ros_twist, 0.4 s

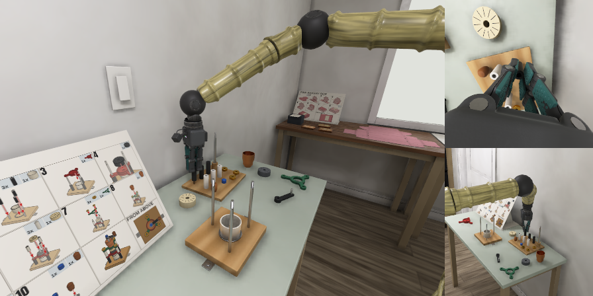R 874 -443 90, 0 1 -100, 52 -85 0, 14. Base. Camera 769 244 423, 0 -94 -35, -100 -1 3

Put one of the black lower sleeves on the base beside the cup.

twist: {linear: {x: -0.014, y: 0.033, z: 0.140}, angular: {x: 0.00, y: 0.00, z: 0.00}}
gripper: {position: 0.008}
cmd_vel: {linear: {x: 0.000, y: 0.000}, angular: {z: 0.000}}
